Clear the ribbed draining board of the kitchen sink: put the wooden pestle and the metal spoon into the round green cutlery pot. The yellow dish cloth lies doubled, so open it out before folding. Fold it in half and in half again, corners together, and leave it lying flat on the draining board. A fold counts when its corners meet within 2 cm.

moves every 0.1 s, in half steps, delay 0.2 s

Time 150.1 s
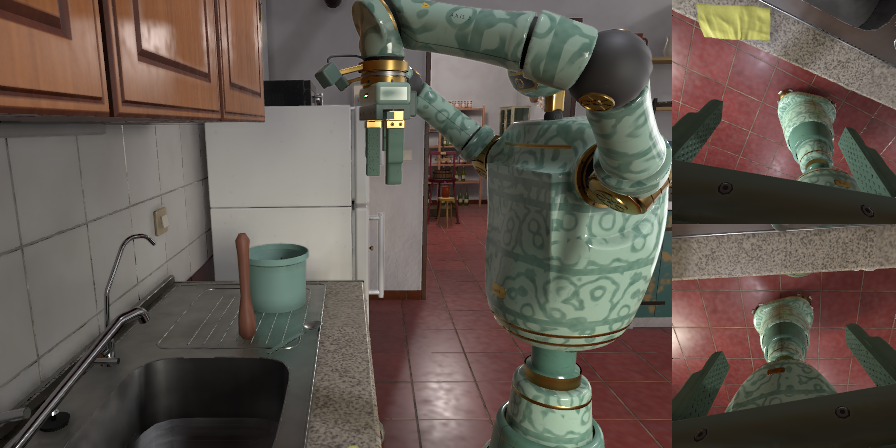C512 R525517527501600500485500599110e548477593 L517521430499600500485500599110e583487405

hold
R502500500
R502500496498502500500
R503504490494502499500 L502498500
R505506484490504497500e496506502
R508508477487508493500e496506502
R511510469483510492500e492510503
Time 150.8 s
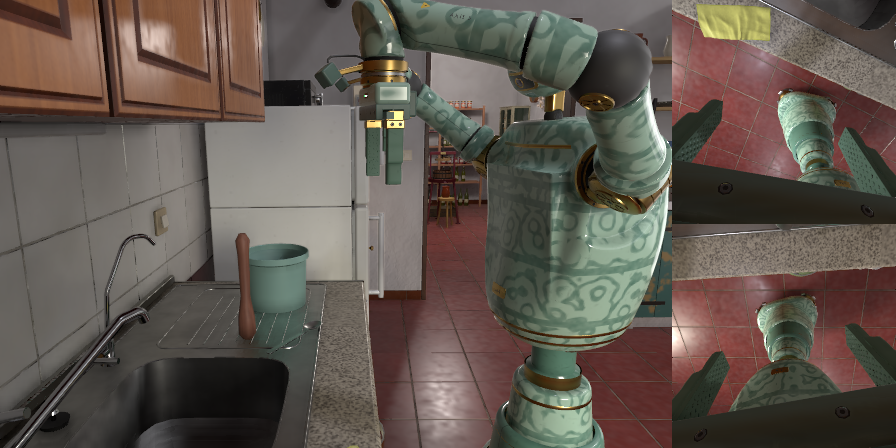C512 R525518525502600496487504599110e547478594 L517521430499600500485500599110e583487405

R514510459479512490500e488516505
R518508452473516486500e488518505
R523506446470520481500e487522507
R527500439466524475500e485524507
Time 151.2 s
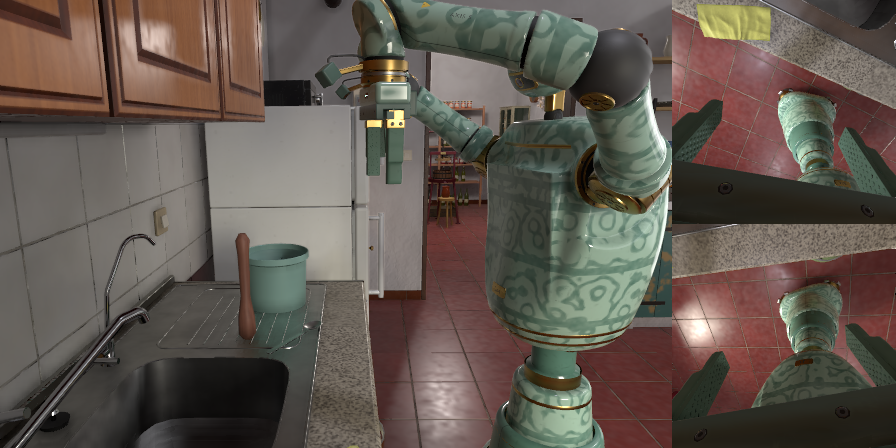C512 R528520516508598481497520598110e546481594 L517521430499600500485500599110e583487405

R532492433463528469500e485526509
R536484428460534461500e485528509
R535472424459538452500e483532510
R535458424458542442500e483534512
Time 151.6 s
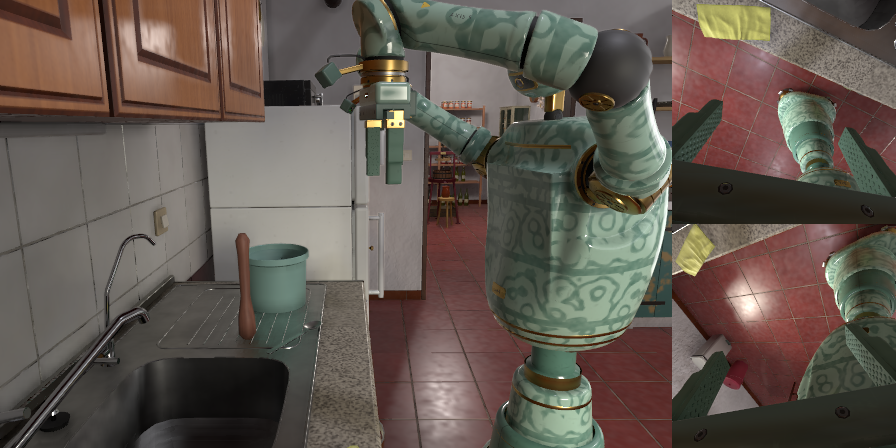C512 R534519502521586454524542588110e543486595 L517521430499600500485500599110e583487405

R529446427458546434500e483536514
R520432434459548423500e483540514
R509420441462550411500e483544514
R492412453463550401500e485542513 L500500502
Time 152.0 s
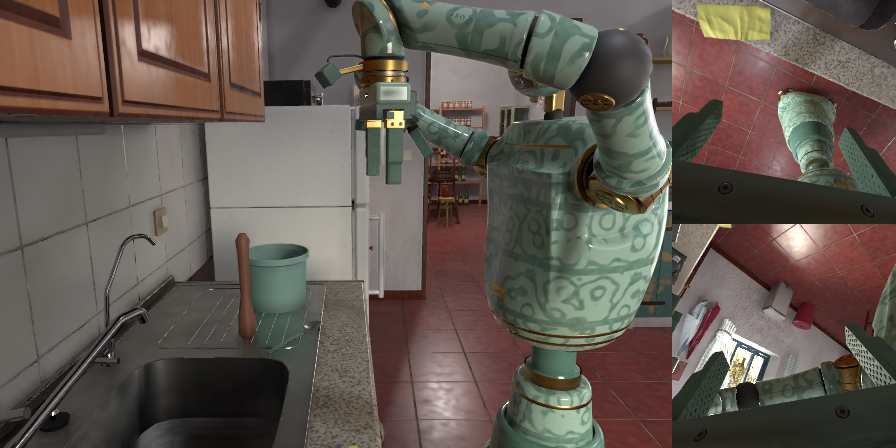C512 R539508487533554423569542559110e539493597 L517521430499600500485500599110e583487405

R473410464466548393500
R452414476467546387500
R431424490469544380500
R410440504468542374500
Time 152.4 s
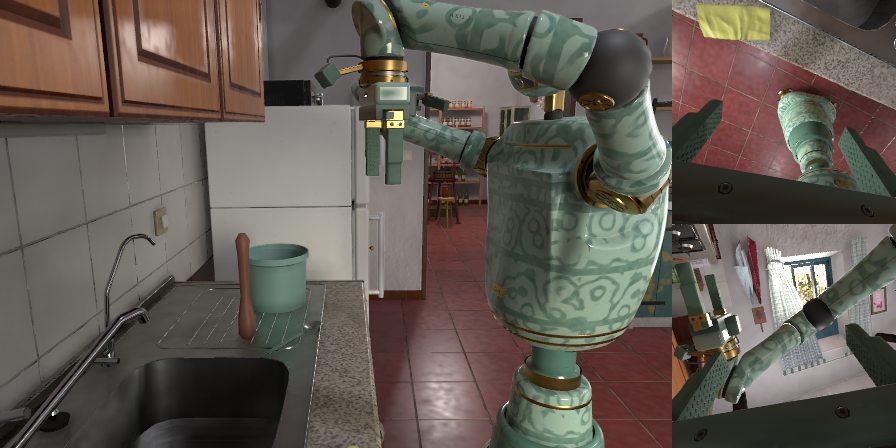C512 R534490478525508403596486523110e536501600 L517521430499600500485500599110e583487406

R395460518468540370500
R386486529468538370500
R381512539468536372500e495546516
R384540547468536374500e497542512
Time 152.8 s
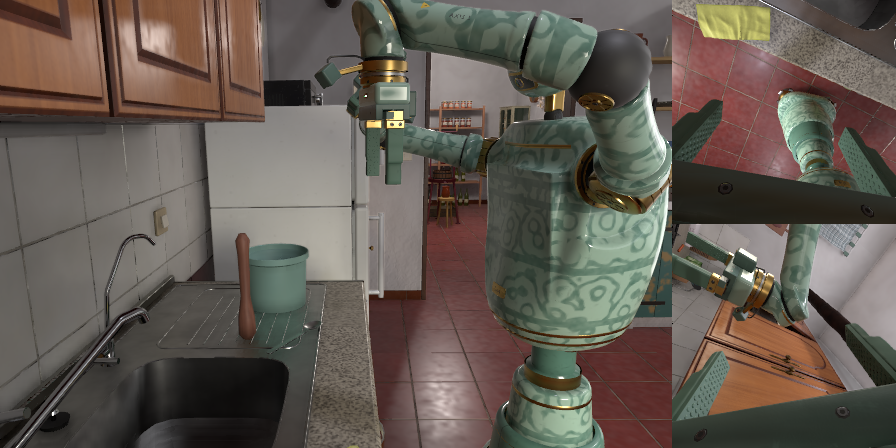C512 R513482481486478404552415512110e535511603 L517521430499600500485500599110e583487406

R393564554469536378500
R403586559469538382500
R420600564472540390500e501540512
R438610566474542398500e503532514
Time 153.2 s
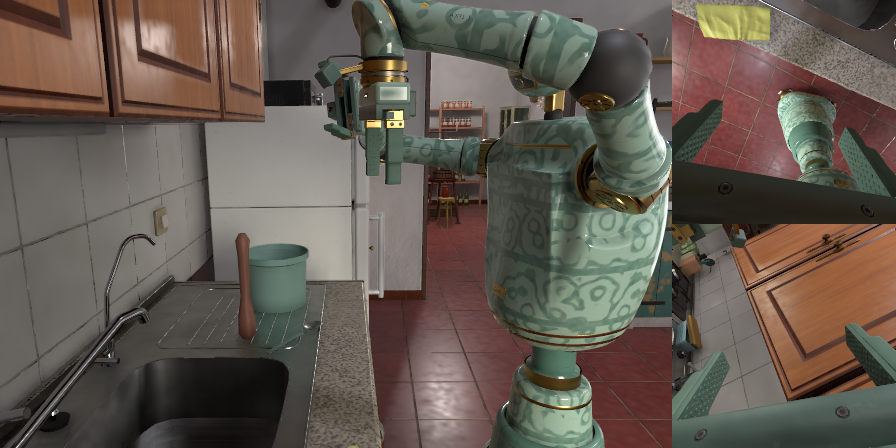C512 R488497494440491420466413536110e534520606 L517521430499600500485500599110e583487406

R456616566475542406500
R474618567480542413500
R488614565485542423500
R500604564488542431500e505526510
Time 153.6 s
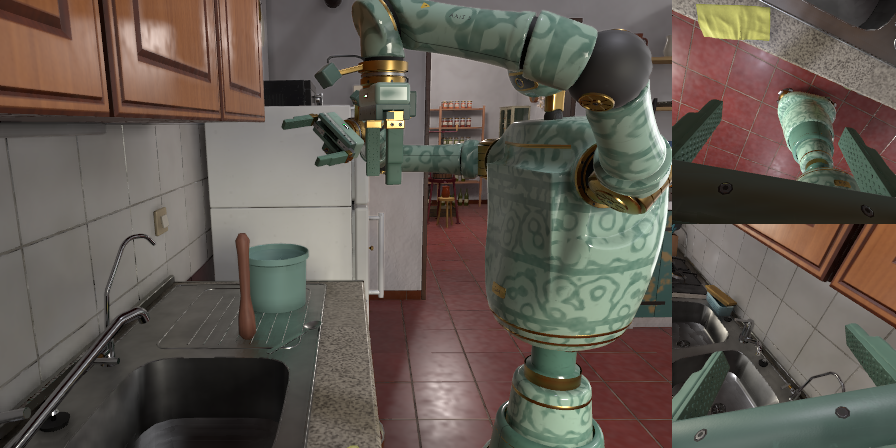C512 R481518507424520438437451560110e535527609 L517521430499600500485500599110e583487405

R510596561490540439500e505528508
R515586557493536448500e505524508
R519574552496532456500e505520508
R521562548498528462500e505516506
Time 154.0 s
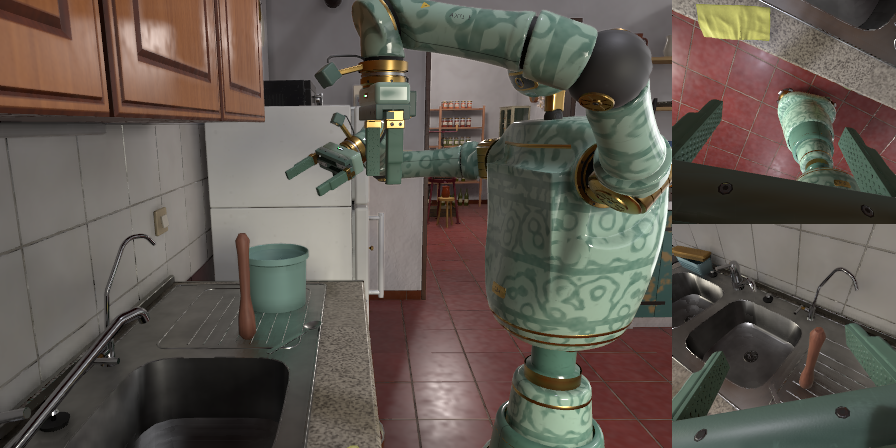C512 R483541521426552458445488583110e537533611 L517521430499600500485500599110e583487406

R520552542501526470500e504512504 L502498500
R519540534502522476500e502510502
R517530527500516482500e502508500
R512522521501512486500e502508502
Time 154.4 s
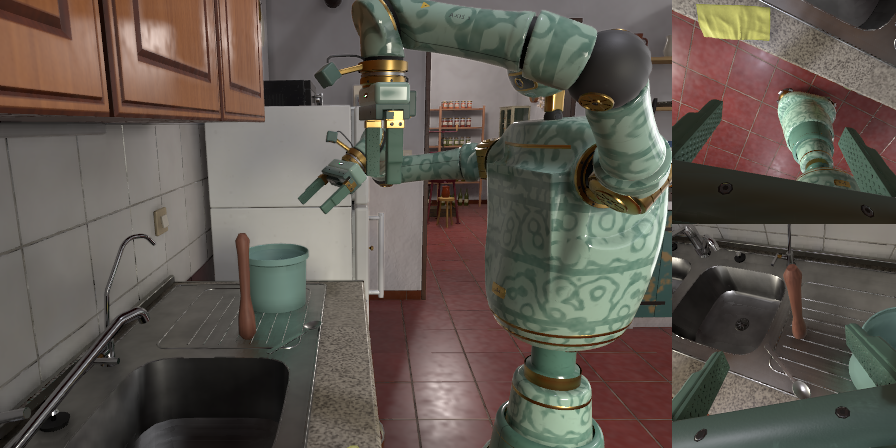C512 R487550528431566469458498591110e538536612 L517521430499600500485500599110e583487405

R507514513501508492500
R505508506502504496500
R504502502
hold
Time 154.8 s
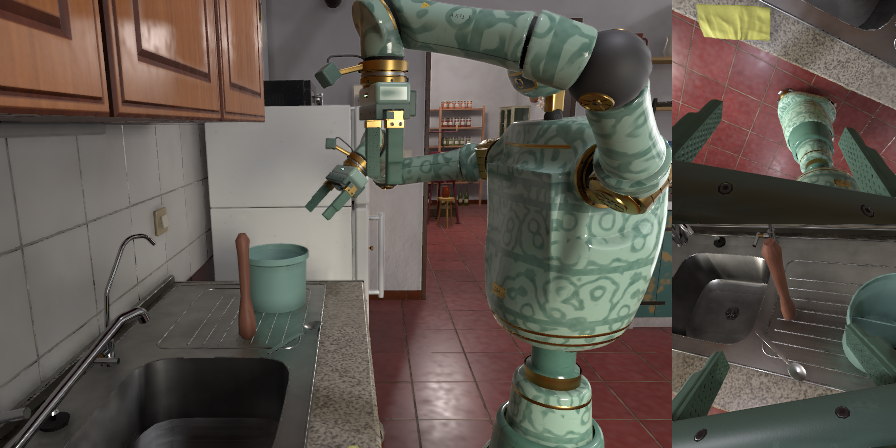C512 R488554531434570474463500593110e538537613 L517521430499600500485500599110e583487405

hold
hold
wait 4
R477502490500500500470
R450506479
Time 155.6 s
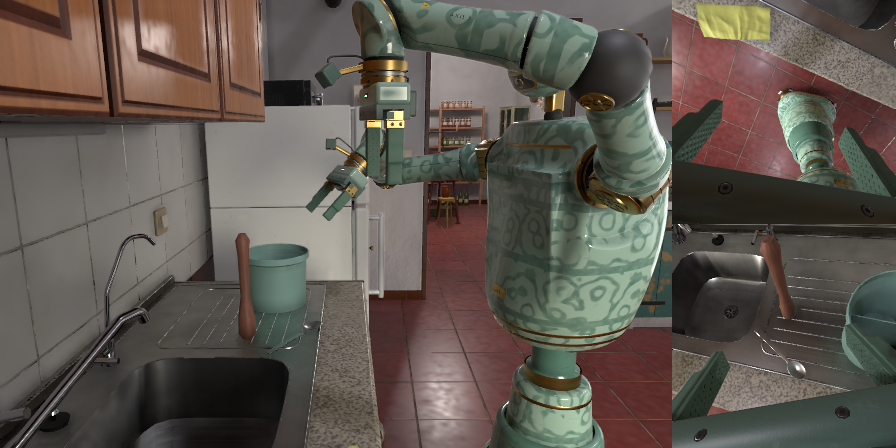C512 R489554531434571474463500593110e538537613 L517521430499600500485500599110e583487405

R427510469
R412512462
R406512460
R408512462
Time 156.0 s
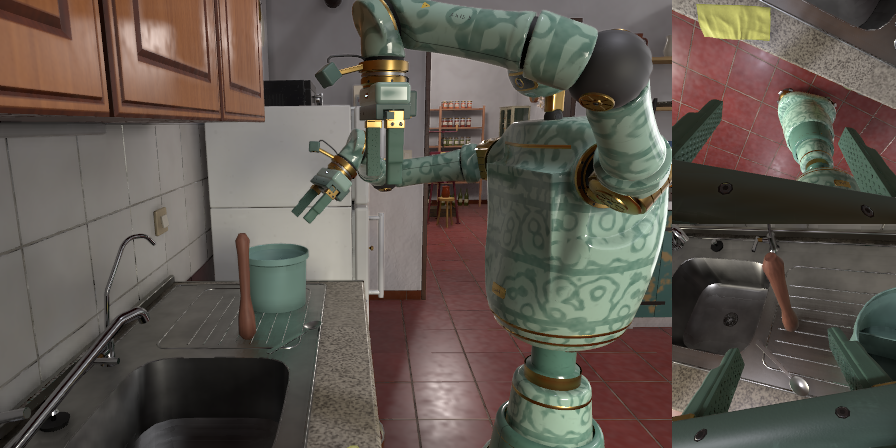C512 R474556526435571474463500593080e535539604 L517521430499600500485500599110e583487405

R423510467
R443506475
R469502487
hold
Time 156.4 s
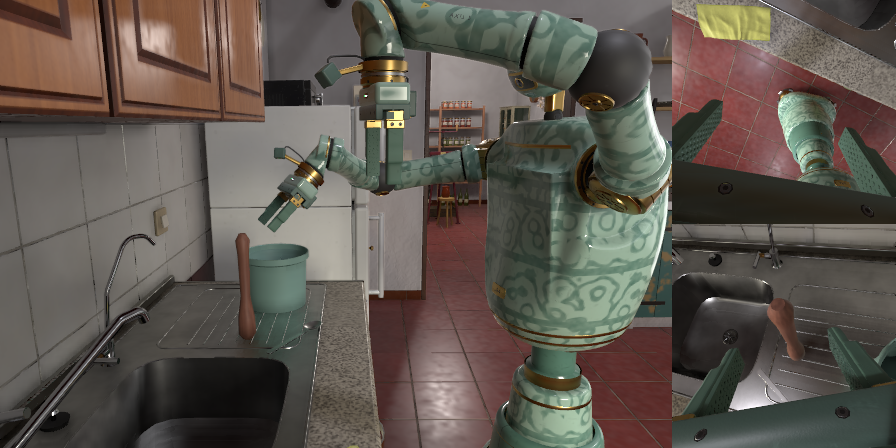C512 R458559519435571474463500593080e531539591 L517521430499600500485500599110e583487405

hold
hold
R487516495
R471534489
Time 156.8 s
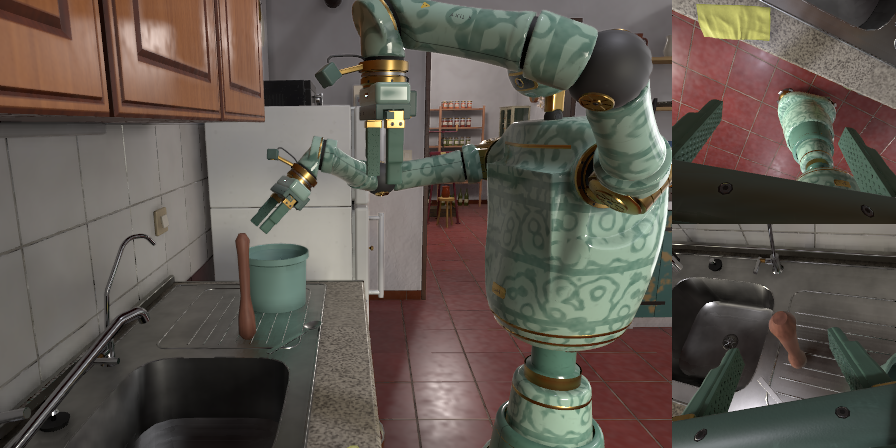C512 R456559519434571474463500593080e531539590 L517521430499600500485500599110e583487405

R462548485
R460550484
R464546485
R469538487
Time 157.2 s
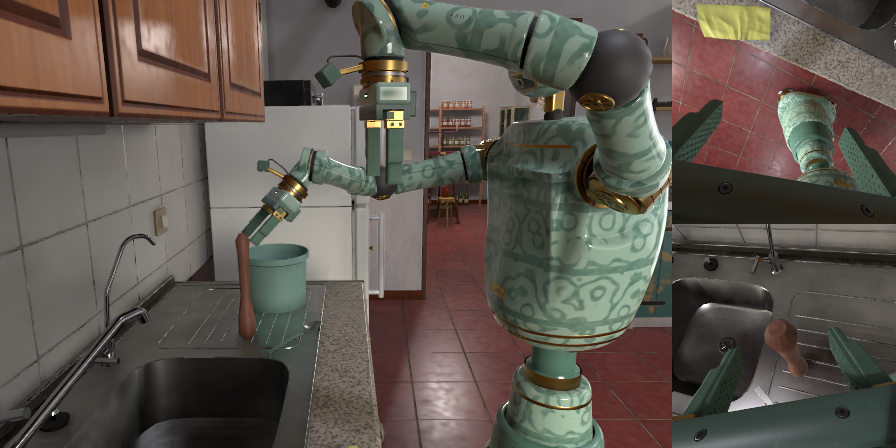C512 R449568516434571474463500593080e531542584 L517521430499600500485500599110e583487405

R473532488
R477528490
R487516495
hold
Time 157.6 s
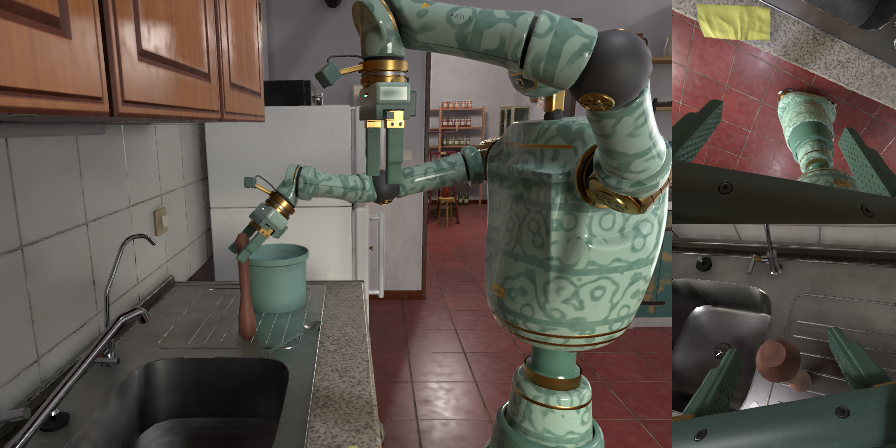C512 R443575514434571474463500593080e531544577 L517521430499600500485500599110e583487405

R500498502
hold
R502500500500500500460
R502498500500500500460
